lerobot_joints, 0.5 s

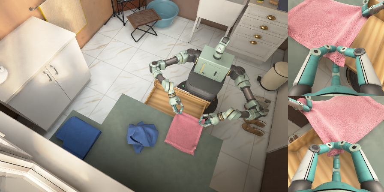R joints 90 42 -74 98 -103 70 -76, 591 -87 858, 35 64 -68, 47 -75 -46, 2, tips 0 -9 145, 6 -2 141, -8 7 145. L joints 86 42 -67 99 -108 75 -77, 591 95 858, 36 -63 -68, -47 -76 46, 4, tips 0 11 143, 8 -3 143, -8 -5 143. Torso joints 109. Base. Camera 1254 -57 2183, -43 -23 -87, -47 88 0
{"right_j1.pos": 90.3, "right_j2.pos": 42.4, "right_j3.pos": -73.7, "right_j4.pos": 98.0, "right_j5.pos": -102.5, "right_j6.pos": 70.0, "right_j7.pos": -76.1, "right_grip.pos": 1, "right_thumb_x.pos": 0.0, "right_thumb_y.pos": -9.2, "right_thumb_z.pos": 144.7, "right_index_x.pos": 5.8, "right_index_y.pos": -2.3, "right_index_z.pos": 141.0, "right_middle_x.pos": -8.5, "right_middle_y.pos": 6.8, "right_middle_z.pos": 144.9, "left_j1.pos": 85.7, "left_j2.pos": 42.4, "left_j3.pos": -66.7, "left_j4.pos": 98.6, "left_j5.pos": -107.6, "left_j6.pos": 75.1, "left_j7.pos": -77.4, "left_grip.pos": 3, "left_thumb_x.pos": 0.0, "left_thumb_y.pos": 11.1, "left_thumb_z.pos": 143.2, "left_index_x.pos": 8.4, "left_index_y.pos": -3.0, "left_index_z.pos": 143.4, "left_middle_x.pos": -8.2, "left_middle_y.pos": -5.1, "left_middle_z.pos": 143.2, "t1.pos": 108.8, "forward.pos": 0.0, "left.pos": 0.0, "turn_left.pos": 0.0}

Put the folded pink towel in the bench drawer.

{"right_j1.pos": 97.4, "right_j2.pos": 39.4, "right_j3.pos": -74.1, "right_j4.pos": 88.4, "right_j5.pos": -95.0, "right_j6.pos": 82.4, "right_j7.pos": -81.6, "right_grip.pos": 18, "right_thumb_x.pos": 0.0, "right_thumb_y.pos": 14.9, "right_thumb_z.pos": 128.5, "right_index_x.pos": -19.4, "right_index_y.pos": -11.5, "right_index_z.pos": 120.9, "right_middle_x.pos": 22.3, "right_middle_y.pos": -12.4, "right_middle_z.pos": 116.9, "left_j1.pos": 93.5, "left_j2.pos": 38.3, "left_j3.pos": -67.7, "left_j4.pos": 89.2, "left_j5.pos": -100.9, "left_j6.pos": 86.6, "left_j7.pos": -80.7, "left_grip.pos": 15, "left_thumb_x.pos": 0.0, "left_thumb_y.pos": -9.8, "left_thumb_z.pos": 130.2, "left_index_x.pos": -19.4, "left_index_y.pos": 10.8, "left_index_z.pos": 119.4, "left_middle_x.pos": 19.8, "left_middle_y.pos": 12.0, "left_middle_z.pos": 119.2, "t1.pos": 108.8, "forward.pos": 0.0, "left.pos": 0.0, "turn_left.pos": 0.0}
